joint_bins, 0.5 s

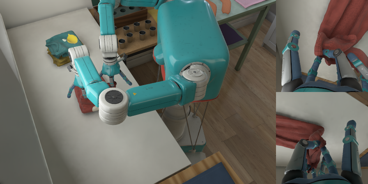R joints 109 16 -82 89 104 -71 5, 366 115 916, 0 18 -98, 3 98 18, 1, tips 0 -15 121, 82 0 119, 0 -1 122, -76 0 122. L joints 94 46 -77 95 -86 96 -23, 482 167 909, 1 18 -98, -2 -98 -18, 0, tips 0 10 122, 76 0 122, 0 -3 125, -76 0 122. Torso joints 351. Base. Camera 300 851 1799, -4 -61 -79, -100 6 1

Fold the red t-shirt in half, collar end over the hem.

128 129 128 130 128 128 130 0 128 128 128 128 128 128 128 128 128 128 128 128 128 127 128 128 128 128 128 0 128 128 128 128 128 128 128 128 128 128 128 128 128 130 128 129
